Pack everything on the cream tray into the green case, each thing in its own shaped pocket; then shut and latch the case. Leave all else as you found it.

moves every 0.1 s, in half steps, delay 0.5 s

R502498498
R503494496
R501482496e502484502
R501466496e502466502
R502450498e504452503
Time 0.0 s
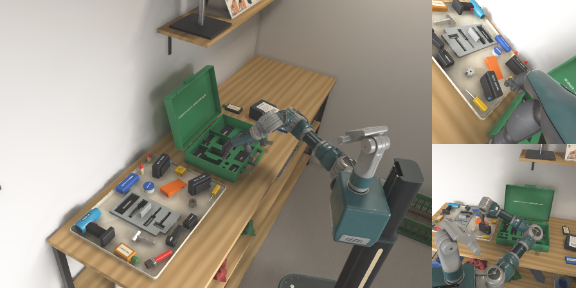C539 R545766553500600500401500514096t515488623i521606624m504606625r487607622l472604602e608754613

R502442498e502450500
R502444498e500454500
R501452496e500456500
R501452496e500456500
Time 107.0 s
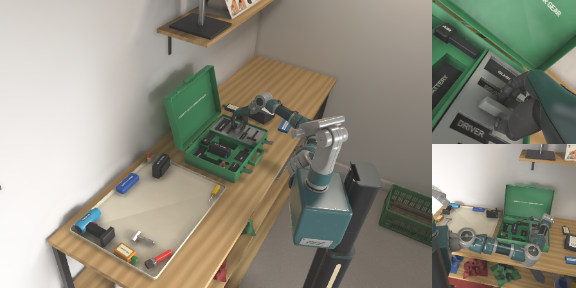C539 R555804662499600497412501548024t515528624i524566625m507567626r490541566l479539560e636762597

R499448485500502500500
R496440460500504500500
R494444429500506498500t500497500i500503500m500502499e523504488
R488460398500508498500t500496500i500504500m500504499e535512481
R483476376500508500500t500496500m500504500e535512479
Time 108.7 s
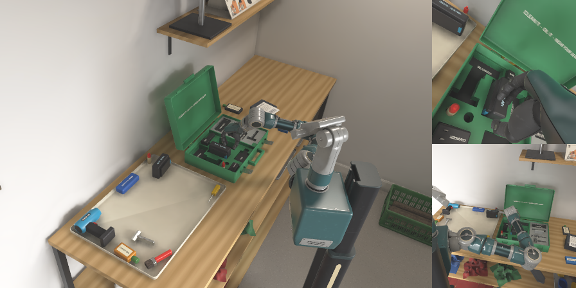C539 R539790603500600500419500558032t515523624i524570625m507571625r490541566l478539560e640760595

R367506501e372450488
R369504514500504502500e380458479
R368500526e384464470
R371504533502502502500e387478463
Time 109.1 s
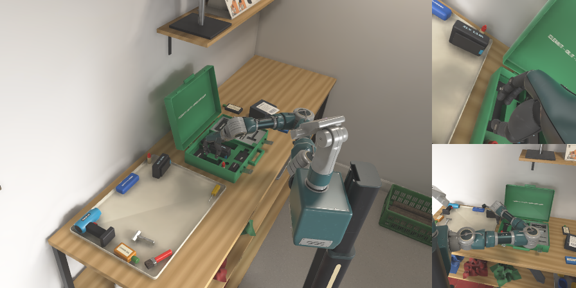C539 R516792588501600500421501561032t515523624i524570625m507571625r490541566l478539560e613747605

R373502541502502502500e391486455
R376502548502504502500e392498447
R384502550e398504440
R399506547
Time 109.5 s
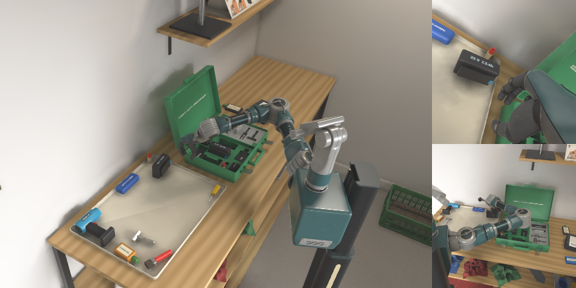C539 R488794588501600499422501563032t515523624i524570625m507571625r490541566l478539560e585736603

R430506535
R461506523502502502500
R487502512
R499498506
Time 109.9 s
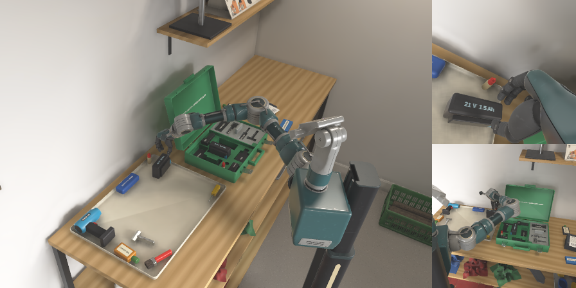C539 R461795596501600499424501564032t515523624i524570625m507571625r490541566l478539560e562732594

hold
hold
hold
hold
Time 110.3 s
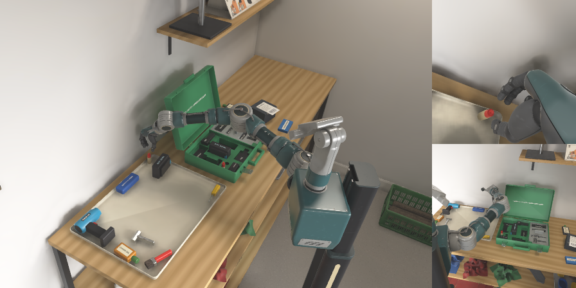C539 R445797602501600499424501565032t515523624i524570625m507571625r490541566l478539560e547735583

hold
R505498497
hold
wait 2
R504506499
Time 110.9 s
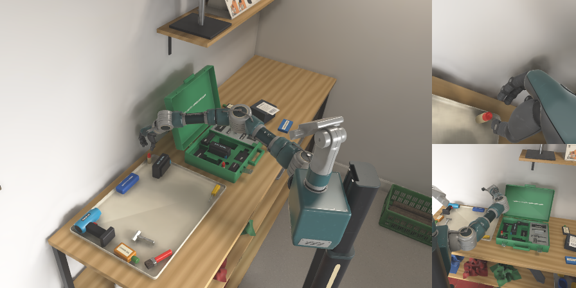C539 R444797603500600500424500565032t515523624i524570625m507571625r490541566l478539560e547736583

R504518499
R504536499
R504546499
R503546496
R503540496t500504500i500498500m500497500
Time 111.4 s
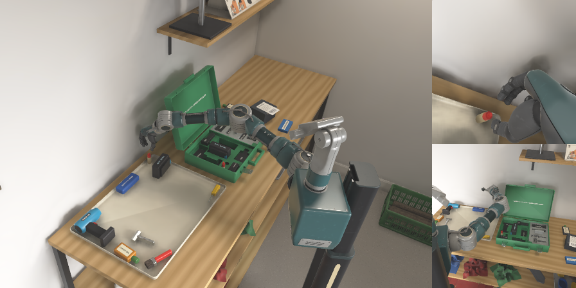C539 R445797603500600500424500565032t515523624i524570625m507571625r490541566l478539560e547736583

R503528496t500506500i500496500m500495500
R502516498m500495500
R502506498t500505500i500496500m500495500
Rt500504500i500496500m500495500
